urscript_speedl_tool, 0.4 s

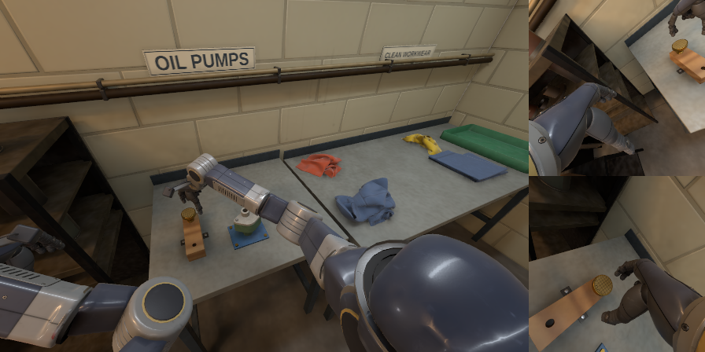R -265 534 525, 1 100 -1, -75 1 67, 78, tips 15 0 124, 24 93 125, 6 93 125, -10 40 66, -21 39 60. L -460 414 221, 0 100 0, 43 0 -90, 96, tips 15 12 123, 21 -106 124, 4 -106 125, -13 -107 122, -28 -104 102. Base. Camera 666, 0 60 80, 100 0 0

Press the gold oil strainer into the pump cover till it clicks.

speedl(in_tool([0.038, 0.046, 0.059, -0.01, 0.00, 0.04]), a=5) # right
rq_move(49) # right
set_thumb([0.000, 0.000, 0.000]) # right
set_index([0.000, 0.000, 0.000]) # right
set_middle([0.000, 0.000, 0.000]) # right
set_ring([0.000, 0.000, 0.000]) # right
set_little([0.000, 0.000, 0.000]) # right
speedl(in_tool([-0.002, 0.000, 0.000, 0.00, 0.00, 0.00]), a=5) # left
rq_move(0) # left
set_thumb([0.000, 0.000, 0.000]) # left
set_index([0.000, 0.000, 0.000]) # left
set_middle([0.000, 0.000, 0.000]) # left
set_ring([0.000, 0.000, 0.000]) # left
set_little([0.000, 0.000, 0.000]) # left
set_base([0.000, 0.000, 0.000])
